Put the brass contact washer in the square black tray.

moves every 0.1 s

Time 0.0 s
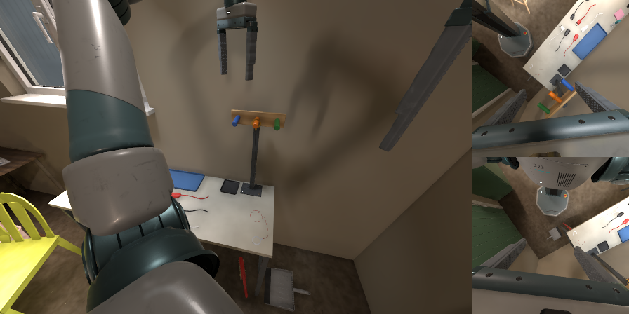C536 R555528282500600500438500579128e604478214 L496525403500600500438500579128e434480349

R500499498 L500499498
L503505497501500498500
L509514495503501495500
L516527492507502491500
L523537490510503487481
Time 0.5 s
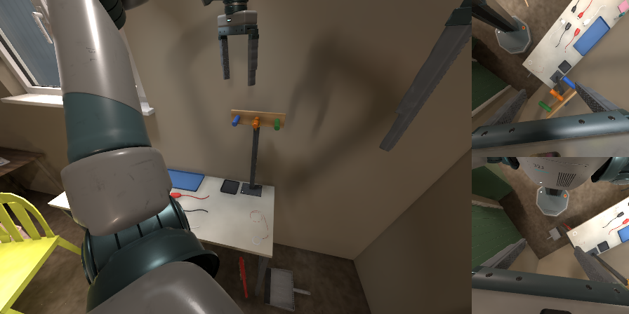C536 R555528282500600500438500579128e604478214 L498529403504600503439500579128e430482349

L527543488512504483500
L529544488513506481482
L528541489514507480500
L527537489515508480481
L525533490515508481500
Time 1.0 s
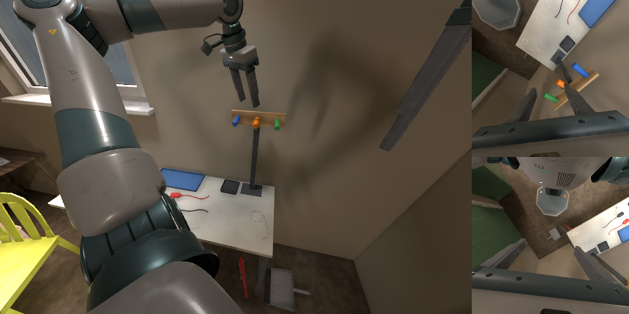C536 R555528282500600500438500579128e604478214 L510548399530593521445499584072e414495352

R500500498 L523529491515508481500
L521526492515508482500e467550510
L519524493516509482500e469555511
L518522493516509482500
L516520494517509483500
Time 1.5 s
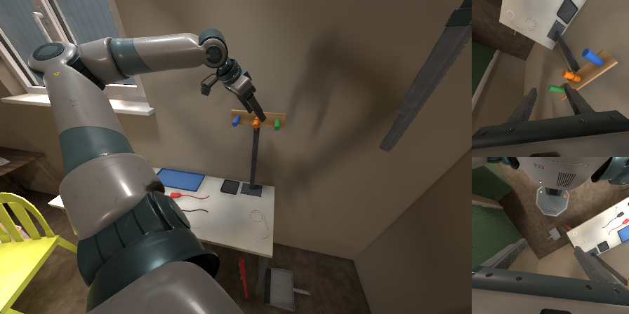C536 R555528282500600500438500579128e604478214 L517557398552579534453493588072e400515356

L516517494517508483500e477558507
L515515495518508483500e479543498
L514513495518507484500
L512512495518507484500
L510511495518507484500
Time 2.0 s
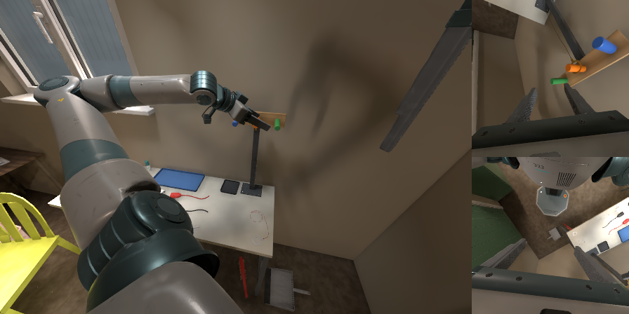C536 R556528282500600500438500579128e605478214 L523564397573553544460480589072e391531355

L508510496518506484500
L506510496518505485500
L505509497518504485500
L504508498518503486500
L503506499517502486500
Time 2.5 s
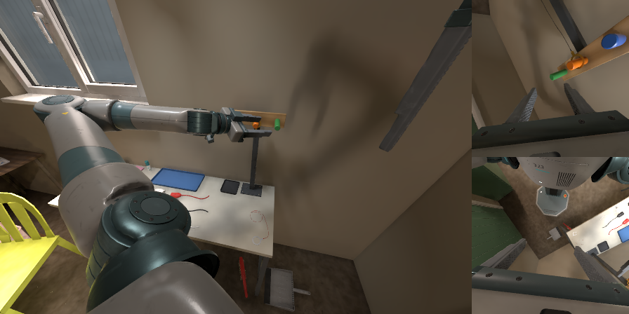C536 R556528282500600500438500579128e605478214 L526569397583525549459467585072e386541352

L502506499517500486500
L501505500517498486500
L500505501517496486500
L499504503516493486500
L497504505516491485500
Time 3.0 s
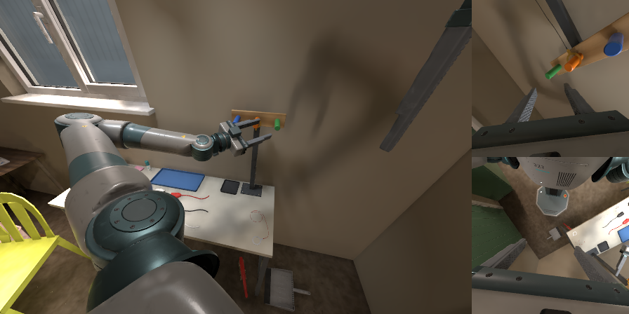C536 R556528282500600500438500579128e605478214 L525571399583498556448458575072e386554355

L495504506514487485500
L493503507512484486500
L492503507509481487500
L491504508506479488500
L490505509504478489500
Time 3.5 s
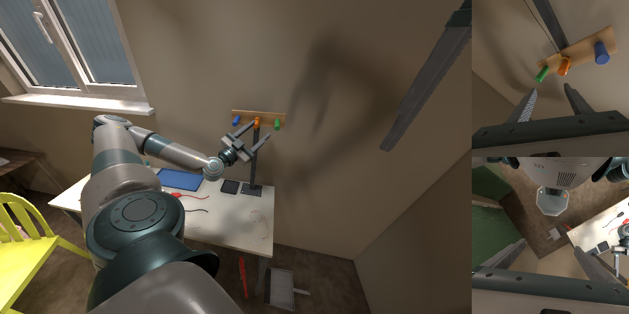C536 R556528282500600500438500579128e605478214 L523573403566475571426460554072e398560365

L489506510502477490500
L489506510500476490500
L489507509498476491500
L490507507498478492500
L491506505498481494500
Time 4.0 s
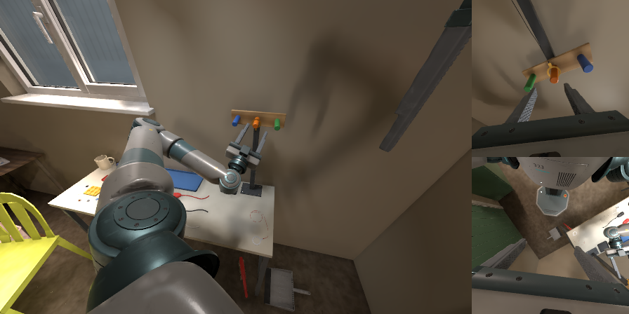C536 R555528282500600500438500579128e604478214 L519576406539469587409471530072e417567377

L494504503498486496500e534508514
hold
L498499500
L498499499500498499500
L499499499
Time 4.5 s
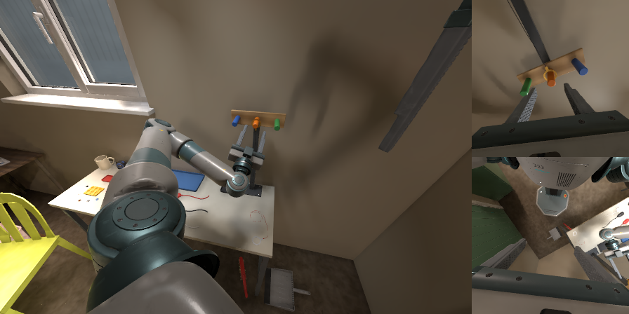C536 R555528282500600500438500579128e604478214 L517577408529469591406474521072e425569380

hold
hold
hold
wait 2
L499498497
L499497496
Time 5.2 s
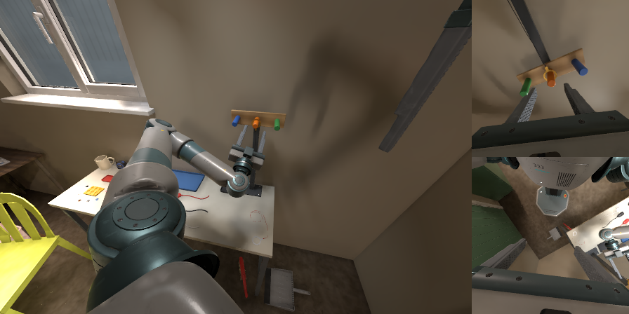C536 R555528282500600500438500579128e604478214 L517577408529469591406474521072e426569380

hold
hold
hold
hold
L501498504
L503497512
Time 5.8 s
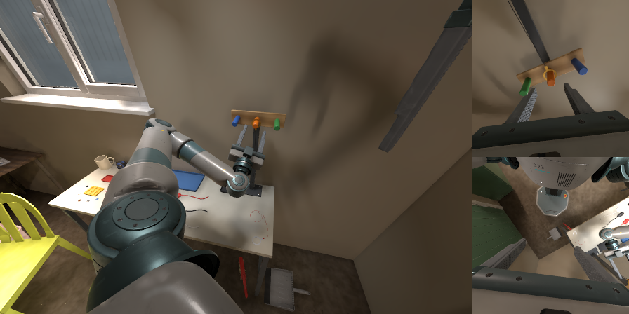C536 R555528282500600500438500579128e604478214 L517577408529469591406474521072e426569380

L504497521
L505496527
L506497530
L506497530
L505498527
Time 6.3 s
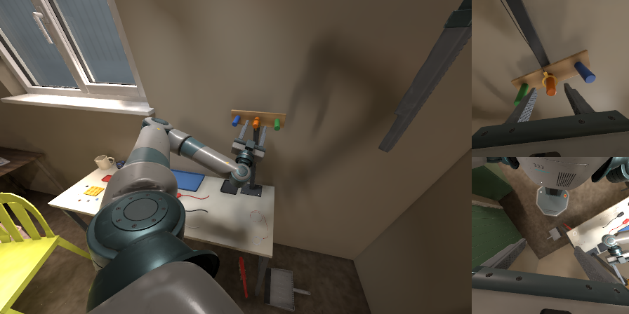C536 R555528282500600500438500579128e604478214 L519576418529469591406474521072e424568380

L504498522
L503498515500499501500
L502498509
hold
hold
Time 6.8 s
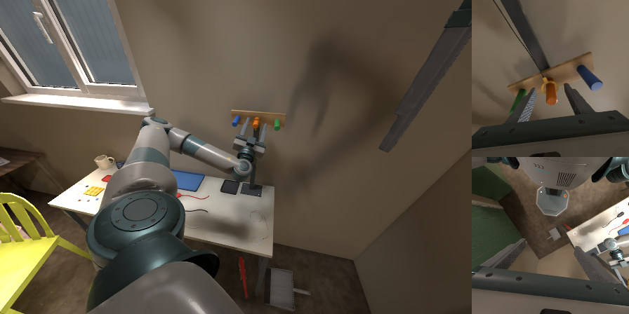C536 R555528282500600500438500579128e604478214 L521576425528469591406473520072e424567380

hold
L500498499500500500493
hold
L500498498500500500493
hold
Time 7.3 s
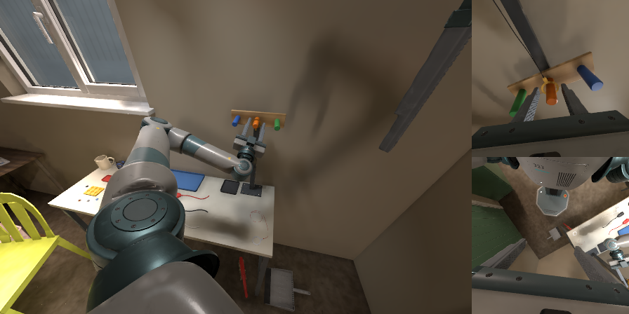C536 R555528282500600500438500579128e604478214 L521576425528469591406473520057e424567380

L500499498500500500493
hold
L500499498500500500493
hold
L500499498500500500493
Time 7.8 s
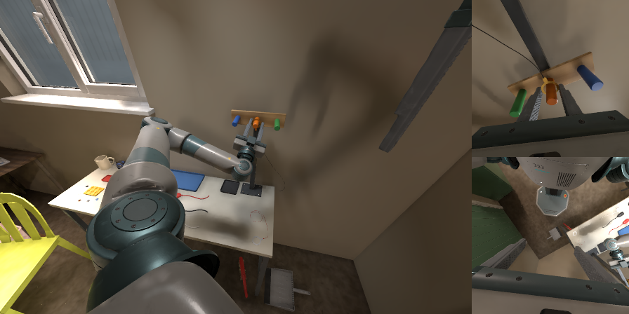C536 R555528282500600500438500579128e604478214 L521576425528469591406473520044e424567380

hold
L500499498500500500493
hold
hold
hold
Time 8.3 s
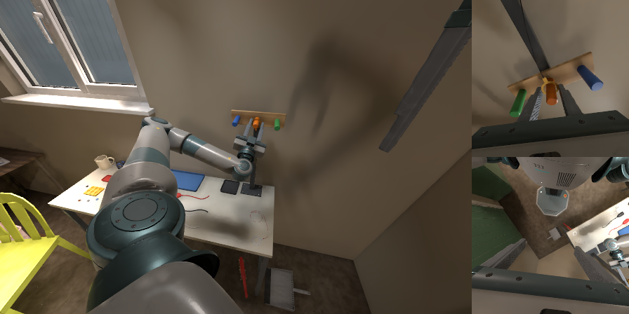C536 R555528282500600500438500579128e604478214 L521576425528469591406474520044e424567380

L499496495
L498495492
L496494484
L494495476
L493496468
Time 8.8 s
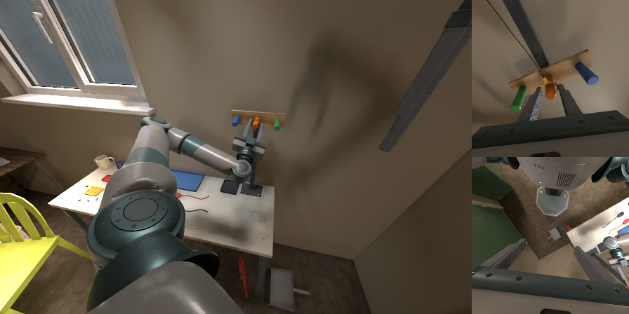C536 R555528282500600500438500579128e604478214 L520575420528470591406473520044e424567379

L492499463
L492508465497499500500
L491519471492498499500e511505504
L492535490486496500500
L493549509481495500500
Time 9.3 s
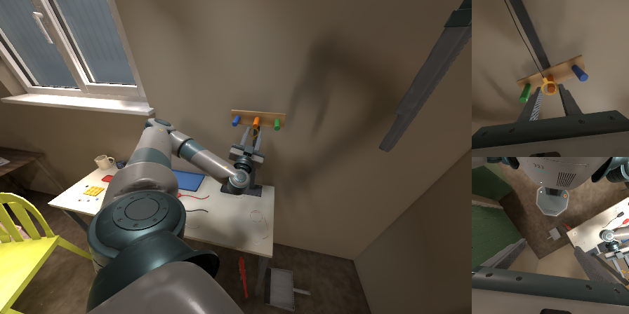C536 R555528282500600500438500579128e604478214 L517582411526478594405476521044e426569380

L492561524477495501500
L490568530475495501500
L486570530474495501500
L483570528473496501500e488497495
L480570524473496502500e485494495
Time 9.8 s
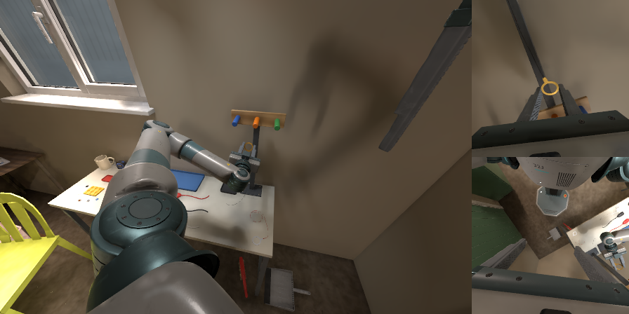C536 R555528282500600500438500579128e604478214 L512609422520510597404481521044e424570379

L478569521473497502500e484493494
L476568517473497502500e483492494
L476566514473498502500
L475565512473498502500
L476563510473498502500
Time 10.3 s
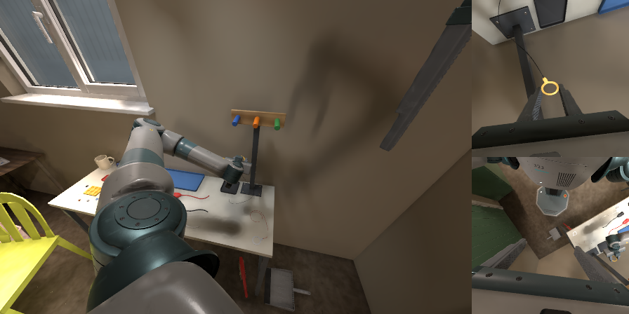C536 R555528282500600500438500579128e604478214 L504633429516541590404486523044e418567377

L476562510474498502500
L477560510474498502500
L478559511474498502500
L479558511473498502500
L481557512473499502500
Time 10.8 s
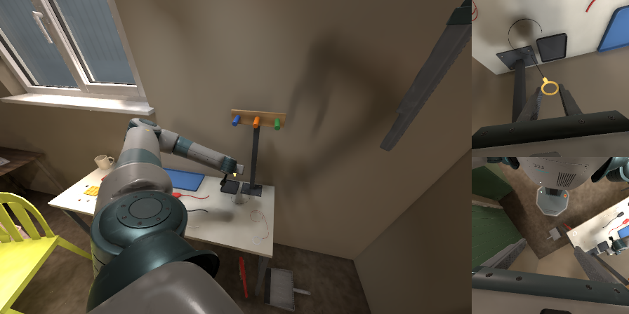C536 R555528282500600500438500579128e604478214 L494660435511573567403492525044e415567375

L483555514474499502500
L486554516474499502500e523506510
L488551517475499502500
L492542517478499501500
L495532515482499500500
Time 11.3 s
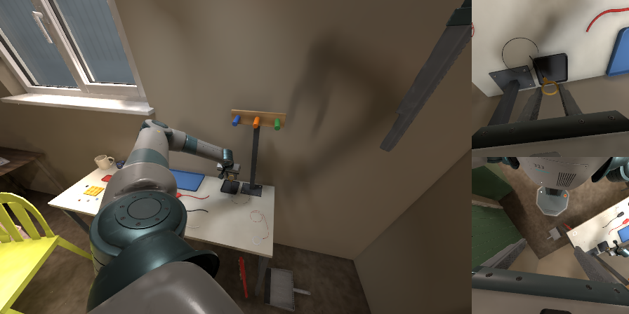C536 R555528281500600500438500579128e604478214 L489680441508591541403497525044e423570379

L497521510488499500500
L498511505
L499504501
hold
hold
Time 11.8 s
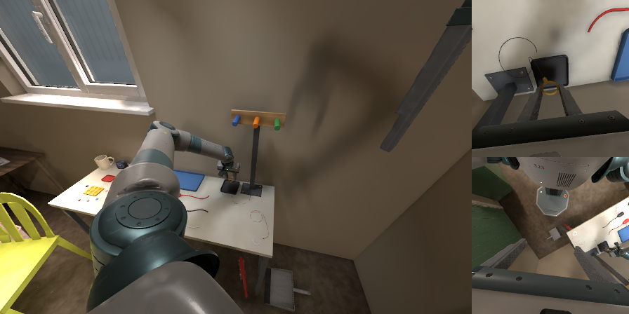C536 R555528281500600500438500579128e604478214 L489686444508595531403500525044e428572380

hold
hold
hold
L499508503499500500500
L498517508
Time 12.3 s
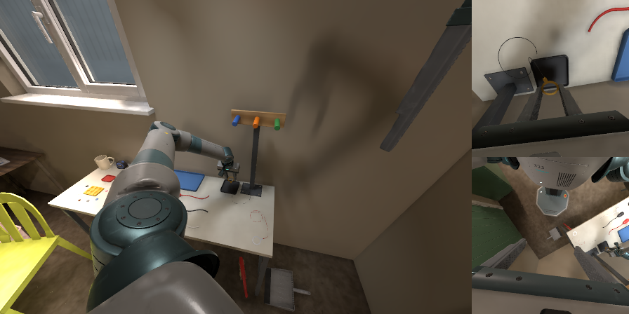C536 R555528281500600500438500579128e604478214 L489687444508595531403500525044e428572380

L498528510
L498535510500499500500
L498536506
L498532503
L499523501
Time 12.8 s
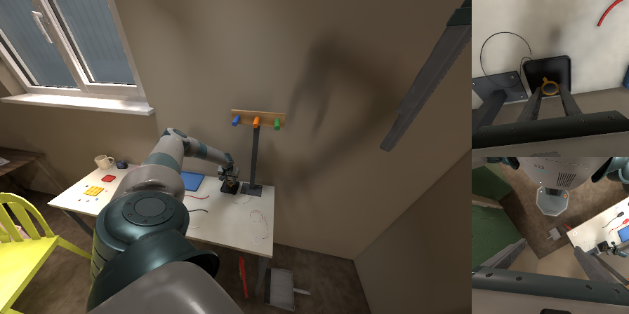C536 R555528281500600500438500579128e604478213 L488700448508595530403500524044e436580381

L500516499
L499510499
L500507499
hold
hold
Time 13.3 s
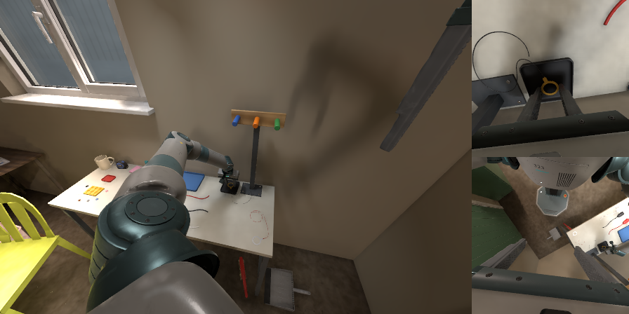C536 R555528281500600500438500579128e604478214 L488704448508595530403500524044e439583381

hold
L500500498500500500514
hold
hold
hold
L499498498
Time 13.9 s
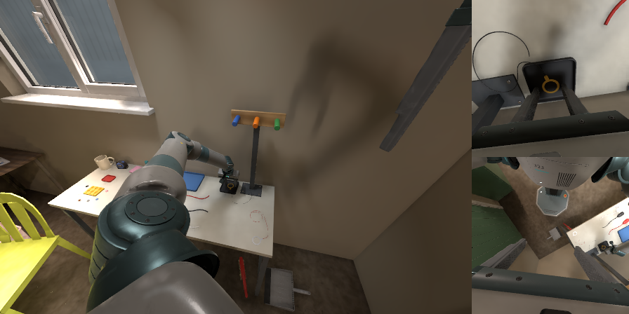C536 R555528282500600500438500579128e604478214 L488704448507595530403500524058e439583381

L499492498e500494501
L499484497
L499470494
L498457490500500500514
L496447485
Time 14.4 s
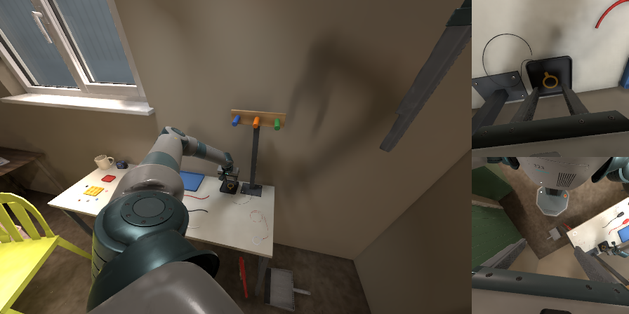C536 R555528281500600500438500579128e604478213 L487696446507595530403500524072e435578381

L496443482
L496448478
L495458477
L496470479
L497481484
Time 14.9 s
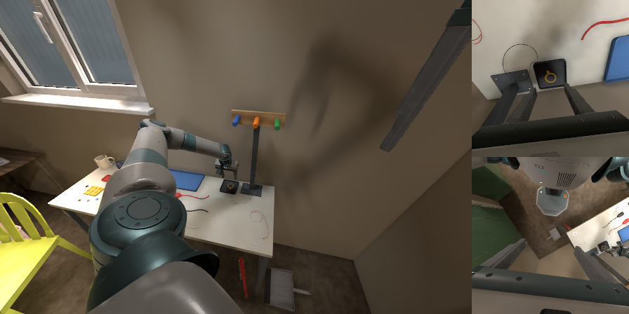C536 R555528281500600500438500579128e604478214 L486679439507595530403500524072e422569378

L498489490
hold
hold
hold
hold
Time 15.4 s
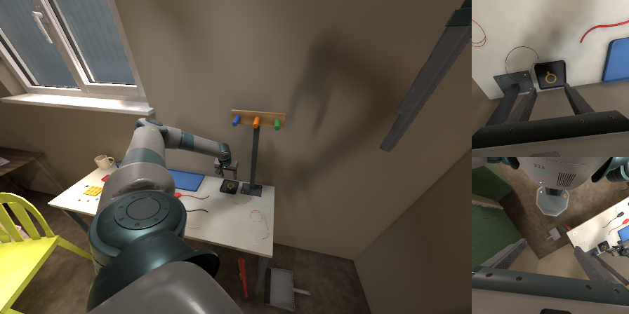C536 R555528281500600500438500579128e604478214 L485677437507595530403500524072e420568377

hold
hold
hold
hold
hold
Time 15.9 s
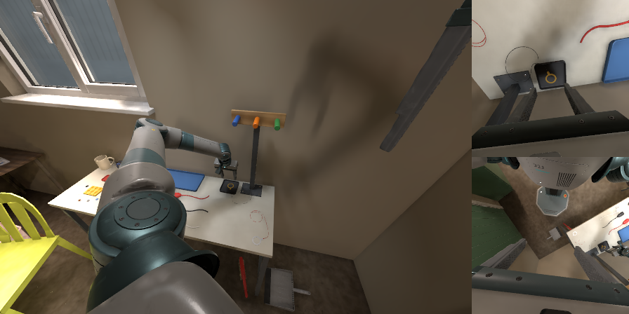C536 R555528281500600500438500579128e604478214 L485677437507595530403500524072e420568377

done
